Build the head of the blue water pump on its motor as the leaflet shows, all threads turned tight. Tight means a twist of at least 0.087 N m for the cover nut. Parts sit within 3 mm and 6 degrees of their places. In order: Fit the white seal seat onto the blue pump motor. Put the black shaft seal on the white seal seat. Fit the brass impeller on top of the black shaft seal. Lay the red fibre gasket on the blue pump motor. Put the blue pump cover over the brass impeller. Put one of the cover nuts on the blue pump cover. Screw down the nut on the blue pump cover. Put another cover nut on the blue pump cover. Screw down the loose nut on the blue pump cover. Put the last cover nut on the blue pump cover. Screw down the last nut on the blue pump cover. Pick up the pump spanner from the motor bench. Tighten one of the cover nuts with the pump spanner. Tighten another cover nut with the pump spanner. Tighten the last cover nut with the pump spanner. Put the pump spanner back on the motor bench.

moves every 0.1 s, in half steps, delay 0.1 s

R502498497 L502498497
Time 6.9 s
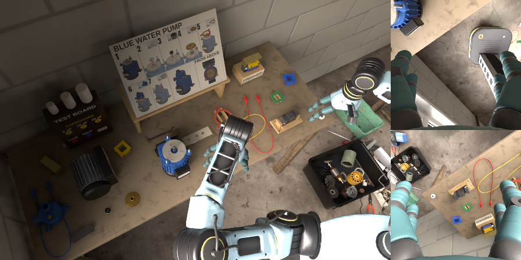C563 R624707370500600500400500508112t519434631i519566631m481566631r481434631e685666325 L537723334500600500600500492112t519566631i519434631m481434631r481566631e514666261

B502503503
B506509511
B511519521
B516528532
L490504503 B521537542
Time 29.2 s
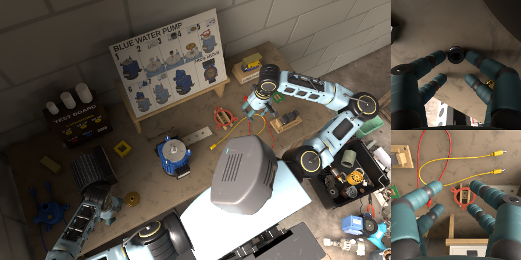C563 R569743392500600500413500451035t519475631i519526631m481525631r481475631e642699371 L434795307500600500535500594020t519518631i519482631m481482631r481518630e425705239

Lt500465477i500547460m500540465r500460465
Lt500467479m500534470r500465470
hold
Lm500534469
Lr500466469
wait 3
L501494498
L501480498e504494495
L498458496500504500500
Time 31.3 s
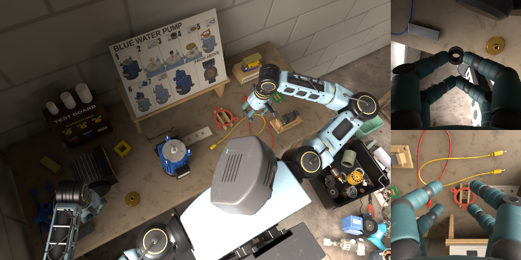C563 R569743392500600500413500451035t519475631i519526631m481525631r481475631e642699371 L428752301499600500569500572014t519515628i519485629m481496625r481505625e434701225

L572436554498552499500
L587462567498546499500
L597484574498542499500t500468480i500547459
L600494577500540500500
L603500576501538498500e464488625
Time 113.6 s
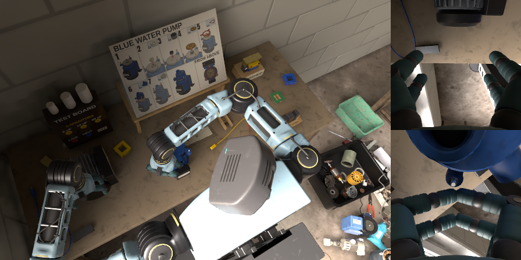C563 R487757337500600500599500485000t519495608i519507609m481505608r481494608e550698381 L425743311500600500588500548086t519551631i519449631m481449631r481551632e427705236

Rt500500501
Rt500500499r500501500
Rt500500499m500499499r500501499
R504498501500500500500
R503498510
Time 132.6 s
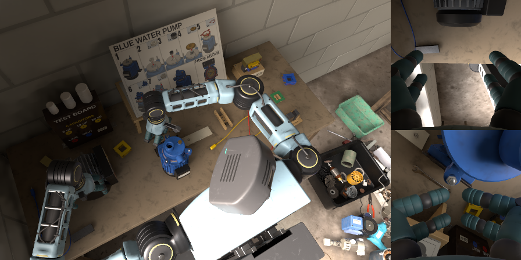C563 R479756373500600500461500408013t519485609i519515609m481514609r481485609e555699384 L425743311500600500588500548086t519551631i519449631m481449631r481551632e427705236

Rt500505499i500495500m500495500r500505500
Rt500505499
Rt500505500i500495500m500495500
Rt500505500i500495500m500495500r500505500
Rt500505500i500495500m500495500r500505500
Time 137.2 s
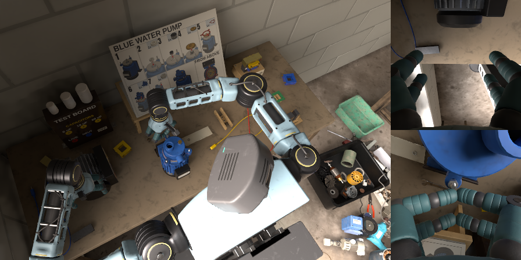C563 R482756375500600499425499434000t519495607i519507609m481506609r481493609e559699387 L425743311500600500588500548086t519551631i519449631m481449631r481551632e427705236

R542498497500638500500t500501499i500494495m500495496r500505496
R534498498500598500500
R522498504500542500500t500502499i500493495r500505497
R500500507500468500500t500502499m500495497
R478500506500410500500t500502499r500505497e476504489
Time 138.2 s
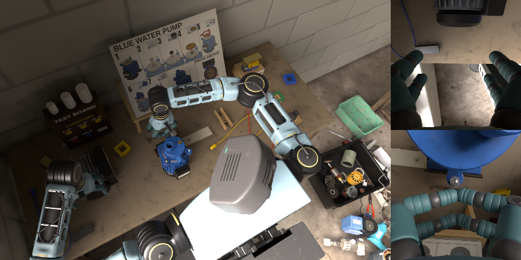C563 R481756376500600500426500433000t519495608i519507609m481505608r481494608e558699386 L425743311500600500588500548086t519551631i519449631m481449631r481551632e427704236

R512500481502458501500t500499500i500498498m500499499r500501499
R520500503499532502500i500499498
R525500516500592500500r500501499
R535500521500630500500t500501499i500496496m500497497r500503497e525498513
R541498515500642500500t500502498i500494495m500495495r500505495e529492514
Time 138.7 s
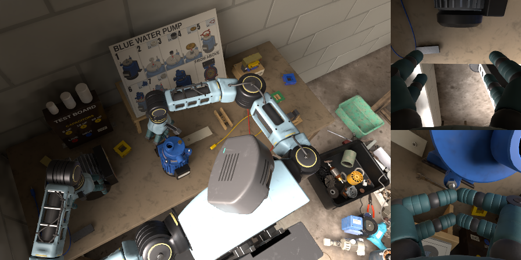C563 R481756374500600500440500420000t519495607i519507609m481506609r481493609e558699386 L425743311500600500588500548086t519551631i519449631m481449631r481551632e427705236

R545498506499644502500t500501499m500495496r500505496e534490515
R544498498499638502500i500495496
R535498496500598500500t500499500i500497497m500498498r500502498
R522498504500544500500t500501500i500494496m500496497r500504497
R498500506500468500500t500502499
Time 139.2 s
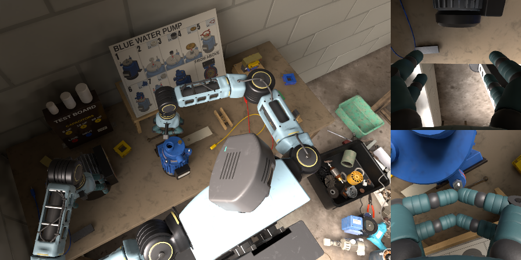C563 R488756377499600500400499507000t519495607i519509609m481506608r481494608e564697389 L425743311500600500588500548086t519551631i519449631m481449631r481551632e427705236

R477500508500410500500i500492495m500495497r500505497
R461500499500374500500t500502499e459508482
R458500486500360500500i500494496m500495497e454504478
R461500471502356501500t500503499r500505497e457498478
R472498464502364501500i500494496
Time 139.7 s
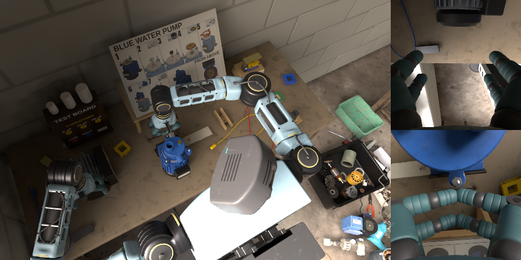C563 R483756377500600499413500451000t519495607i519506608m481505608r481494608e559699387 L425743311500600500588500548086t519551631i519449631m481449631r481551632e427705236

R486498472502404501500t500500501i500498499m500499500r500501500
R496498485
R501498496500484503500i500498498m500499499
Ri500498498r500501499
hold
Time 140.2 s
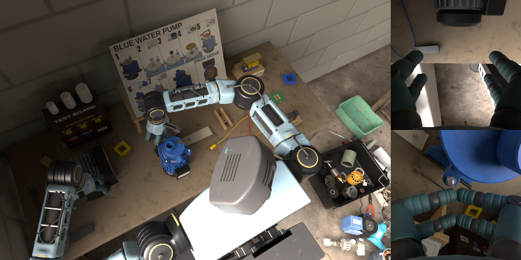C563 R479756372500600500460500408000t519494608i519507609m481506609r481493609e555699385 L425743311500600500588500548086t519551631i519449631m481449631r481551632e427705236

R506500499t500500499i500498498
R511500498
R518502499500508497500
R523500509500548497500
R524500518500594497500t500500501
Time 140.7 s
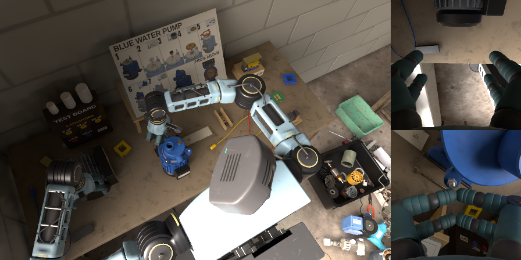C563 R480756373500600500458500409000t519494607i519507609m481506608r481493609e557699386 L425743311500600500588500548086t519551631i519449631m481449631r481551632e427705236

R531500518500628500500t500501500i500496497m500497498r500503498e523494512
R538500516500642500500t500502499i500494496m500495496r500505496e529494514
R542498507500644500500e534492515
R541498498500636500500i500495495e532496514
R533498499500596500500i500495496m500496497r500504497e523494509
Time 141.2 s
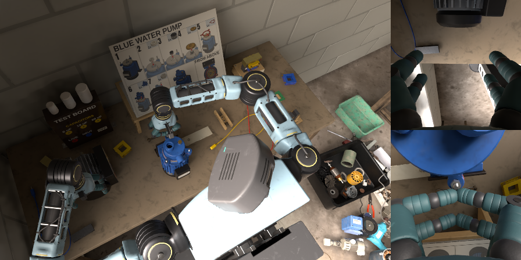C563 R485756377500600500404500472000t519495607i519507609m481505608r481494608e561698388 L425743311500600500588500548086t519551631i519449631m481449631r481551632e427705236

R522500504500542500500t500502499i500494495m500495497r500505497e515500506
R498500509500468500500i500493495e494506498
R475498507500408500500t500502499e470504487
R460500497500372500500i500494496
R456500485502360501500t500503499i500494496
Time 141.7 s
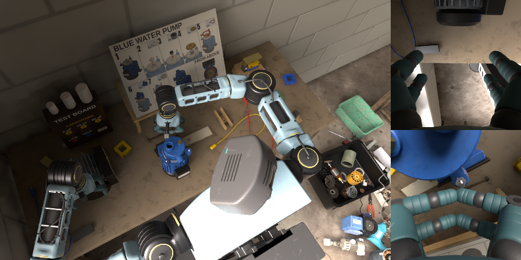C563 R487756378500600500401500490000t519495607i519507608m481505608r481494608e563698389 L426743311500600500588500548086t519551631i519449631m481449631r481551632e427705236

R463500473500358503500i500493496m500494497r500506497
R475498464500364503500e468506483
R493498470500404503500t500501500i500496497m500497498r500503498e486498492
R510498483502458501500t500500501i500499498m500499499r500501499
R520500503500534500500
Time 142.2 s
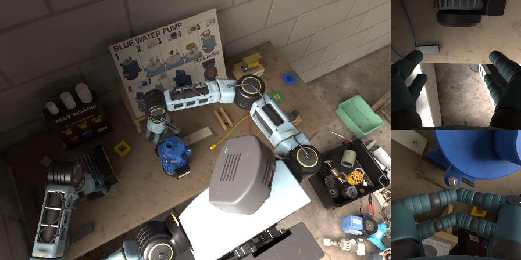C563 R479756373500600500454500411000t519495608i519506609m481505609r481494609e556699385 L425743311500600500588500548086t519551631i519449631m481449631r481551632e427704236

R525500516498592499500t500499500m500499499r500501499
R533502519498628499500t500501499i500496497m500497497r500503497e525500513
R538500516500642500500t500502498i500494495m500495495r500505495e529492514
R542498507500646500500t500501499m500495496r500505496
R544498498500638500500
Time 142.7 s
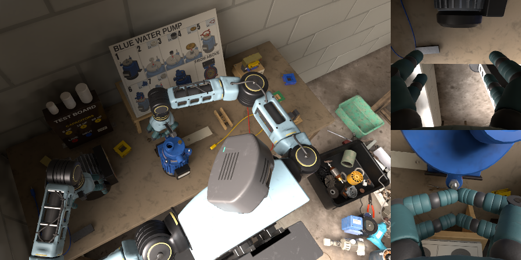C563 R483756376500600500413500452000t519496607i519507609m481506608r481494608e560698387 L425743311500600500588500548086t519551631i519449631m481449631r481551632e427705236

R536498499500596500500t500499500i500497497m500498498r500502498
R522498504501542498500t500501499i500495496m500497497r500504497
R498500509501468498500i500493495m500496497
R475500507500410500500t500502499i500493496m500495497r500505497
R461500499499374502500e459504482
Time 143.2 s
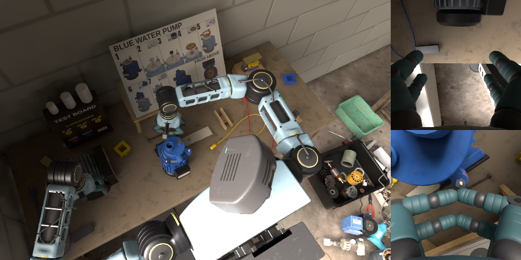C563 R489756378500600500400500505000t519495607i519507608m481506607r481494607e564698389 L425743311500600500588500548086t519551631i519449631m481449631r481551632e427705236

R456500485499360502500t500503499e457498478
R463498473500358503500i500494496m500495497r500505497
R473498465502364501500t500503499
R493498470502404501500t500500501i500498499m500499500r500501500
R510500483502458501500
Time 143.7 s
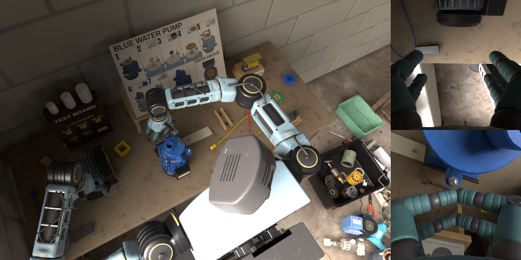C563 R480756374500600499442500419000t519495607i519506609m481505608r481494608e556699385 L425743311500600500588500548086t519551631i519449631m481449631r481551632e427705236

R520500503500534500500i500499498
R525500516500592500500i500497497m500498498r500502498e522494511
R533500519500628500500t500501499i500495496m500496497r500504497e525494513
R538500516500642500500t500502499i500494496m500495496r500505496e531496515
R542500507500646500500e529494514
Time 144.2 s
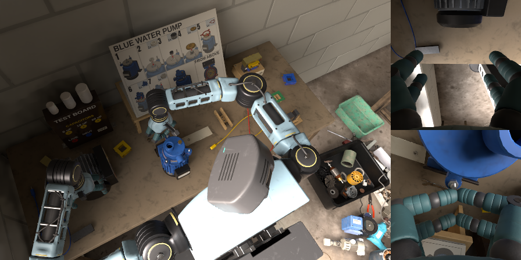C563 R482756375500600500425500434000t519495607i519507609m481506608r481493608e558698387 L425743311500600500588500548086t519551631i519449631m481449631r481551632e427705236

R544500498500638500500t500500499i500495496
R536498499500598500500m500496497r500504497
R522498504500542500500
R498500509500468500500t500502499i500493495
R477500508500410500500m500495497r500505497
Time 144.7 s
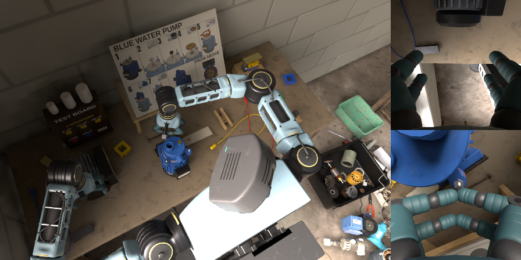C563 R489756377500600500401500510000t519495607i519507608m481505608r481494608e564698389 L425743311500600500588500548086t519551631i519449631m481449631r481551632e427705236

R461500499502374501500e459506482
R456500485502360501500i500494496e452500477
R461498471500356503500t500503499
R475498464500364503500
R494498471499406502500t500500501i500498499m500499499r500501499
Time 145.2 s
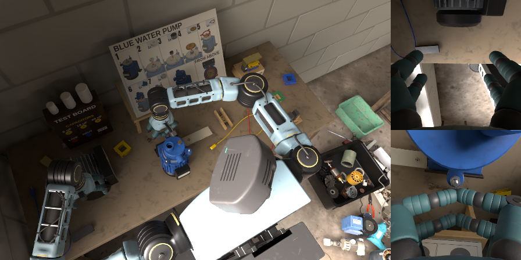C563 R481757376500600500426500432000t519495607i519506608m481505608r481494608e557699386 L425743311500600500588500548086t519551631i519449631m481449631r481551632e427705236

R513500482500460500500i500499499
R520500503500532500500m500499499
R524500515500590500500i500497498e516494509
R531500518500628500500t500502499i500495496m500496497r500504497e523490512
R538500516500642500500t500502498i500494495m500495496r500505496
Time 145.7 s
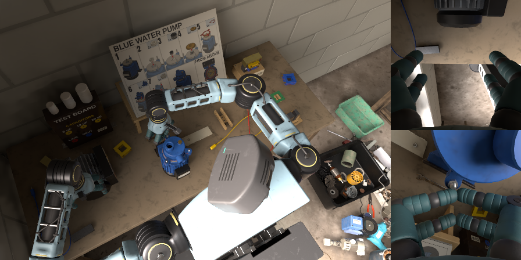C563 R481756374500600499440500420000t519495608i519507609m481506608r481493608e557699386 L425743311500600500588500548086t519551631i519449631m481449631r481551632e427705236

R542500507500646500500
R544500498501638498500t500501499i500495496
R537498497501598498500t500500499m500496497r500504497
R522498504500542500500
R500500507500468500500t500501499i500493495e492496497
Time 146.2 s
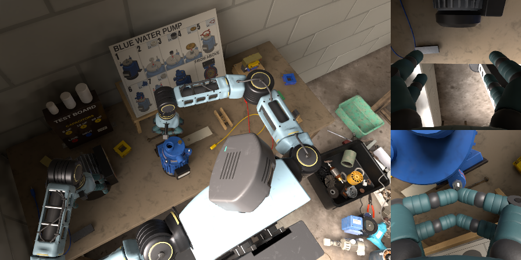C563 R488756377500600500400500507000t519495607i519508609m481505608r481494607e564698389 L425743311500600500588500548086t519551631i519449631m481449631r481551632e427705236

R475500507500410500500t500502500m500495497r500505497
R461500499500374500500
R457500488500360500500t500503499
R463500473500356503500i500494496e460506480
R472498464500364503500e469498482
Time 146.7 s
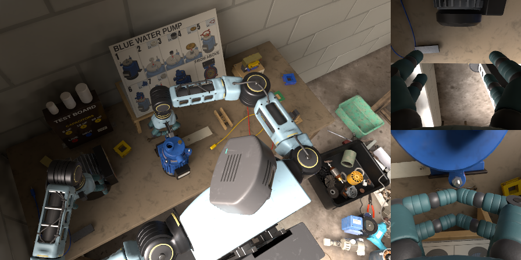C563 R483757377501600499413501450000t519495607i519506608m481505608r481494608e559699387 L425743311500600500588500548086t519551631i519449631m481449631r481551632e427705236

R486498472500406503500t500501499i500496497m500497498r500503498e477498488
R495498484502452501500t500500501i500499499m500499500r500501500
Rt500499501
Rm500499499r500501499
Rm500499499r500501499
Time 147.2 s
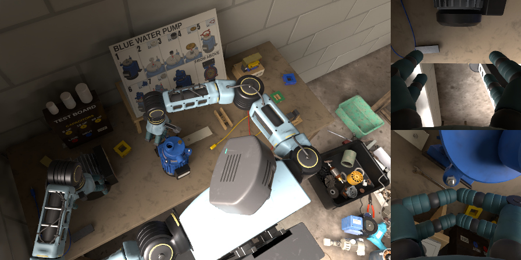C563 R479756373500600500460500408000t519494608i519507609m481506609r481493608e555699384 L425743311500600500588500548086t519551631i519449631m481449631r481551632e427705236

R506498499
R512498497499500502500
R520498497497506500500
R524500508498548499500t500501500
R525500516498594499500t500501499i500497498m500498498r500502498
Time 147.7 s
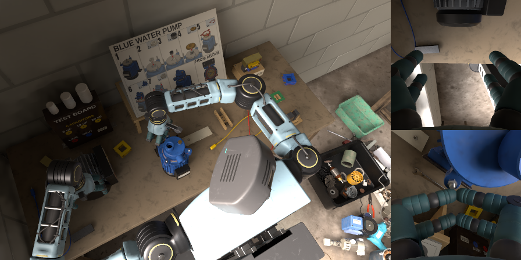C563 R480756373500600499453499412000t519494608i519507609m481506609r481493608e557699386 L425743311500600500588500548086t519551631i519449631m481449631r481551632e427705236

R533500519501628498500t500502498i500495496m500496496r500505496e523498512
R538500516500640500500t500502498i500494495m500495496e529492514
R542498507500644500500t500502499
R542498497500636500500i500495496m500496497
R534498498500596500500
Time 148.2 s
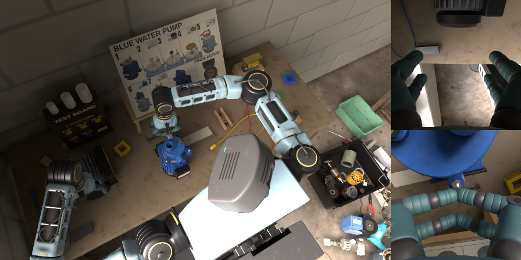C563 R486756377500600499402500482000t519495607i519507609m481505608r481494607e562698388 L425743311500600500588500548086t519551631i519449631m481449631r481551632e427705236

R522498504500542500500i500493496m500495497r500505497
R500500507500468500500t500502499
R477500508500408500500e470500487
R461500499500372500500
R455500487502360501500i500494496
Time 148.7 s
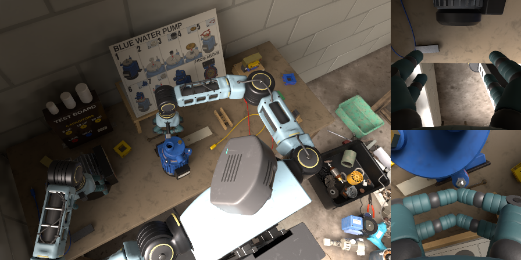C563 R486756378500600499402500479000t519495607i519507609m481505608r481494608e563698389 L426743311500600500588500548086t519551631i519449631m481449631r481551632e427705236

R461500471502358501500t500503499i500493496m500494497r500506497
R472498464500364503500
R494498468500404503500t500500501i500498499m500499500r500501500e486498492
R513498482500458503500m500499499
R522500504500534500500i500499498m500499499r500501499
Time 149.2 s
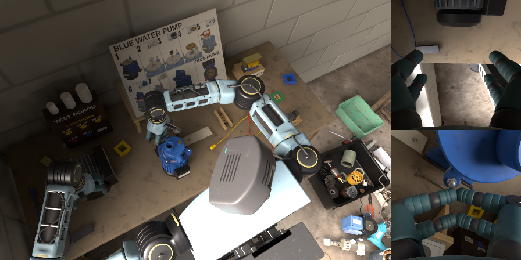C563 R480756372500600500458500409000t519495609i519507610m481506609r481493609e556700385 L425743311500600500588500548086t519551631i519449631m481449631r481551632e427705236

R525500516498592499500t500500499i500497497m500498498r500502498
R533502519500628497500t500501498i500495495m500496496r500504496
R540500517500642500500t500502498i500494495m500495496r500505496e531498515
R544498508500646500500t500501499e529490514
R544498498500638500500i500495496r500504497
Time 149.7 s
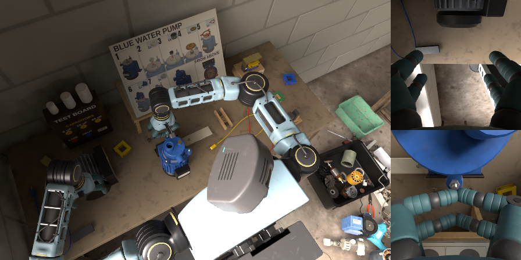C563 R484757377500600499408500461000t519496607i519507609m481506608r481494608e560699387 L425743311500600500588500548086t519551631i519449631m481449631r481551632e427705236

R536498499500598500500t500499500i500497497m500498498r500502498
R522498504501542498500t500501500i500495497m500497498r500503498
R500500507500468500500i500493495m500496497r500504497
R477500508500410500500t500503499i500493495m500495497r500505497
R461500499500374500500i500494496e457504481
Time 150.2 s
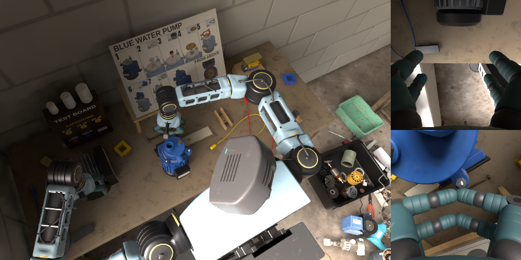C563 R488756378500600499400500498000t519495608i519507609m481506608r481494608e565698389 L425743311500600500588500548086t519551631i519449631m481449631r481551632e427705236

R455500487502360501500i500494496m500495497r500505497e452500477
R461498471500356503500t500503499i500493496m500494497r500506497
R475498464500364503500
R495498469500404503500t500500501i500498498m500499499r500501499
R512500484502460501500t500499500r500501499
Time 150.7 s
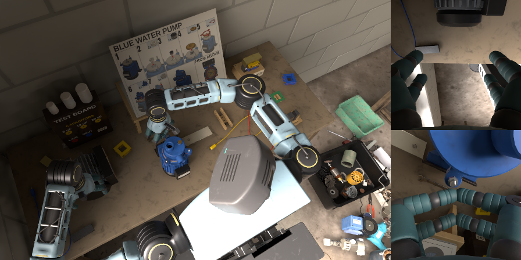C563 R480756373500600499449500414000t519495608i519506609m481505609r481494608e556699385 L425743311500600500588500548086t519551631i519449631m481449631r481551632e427705236

R520500503500534500500i500499498m500499499r500501499
R525500516500592500500t500500499i500497497m500498498r500502498e517496510
R533500519500628500500t500502499i500495496m500496497r500504497e523490512
R541498515500642500500t500502499i500494496m500495496r500505496
R545498506500646500500
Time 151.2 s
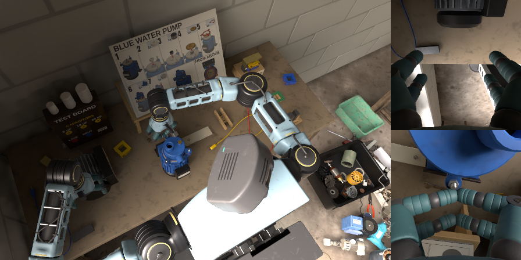C563 R482757376500600500418500442000t519495607i519507609m481506608r481493608e559699387 L425743311500600500588500548086t519551631i519449631m481449631r481551632e427705236

R544498498498638499500i500495496
R534498498500596500500
R522500504500542500500i500493495
R500500507500468500500t500502499r500505497e492496497
R477500508500410500500m500495497
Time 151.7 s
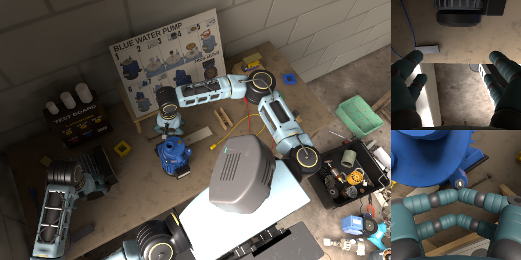C563 R489757377500600500400500510000t519495607i519507609m481505608r481494608e565698389 L425743311500600500588500548086t519551631i519449631m481449631r481551632e427705236

R461500499500374500500i500494496
R455500487502360501500
R461500471500356503500t500503499i500493496m500494497r500506497e458504479
R475498464500364503500e466500482
R495498469500404503500t500500501i500498498m500499499r500501499
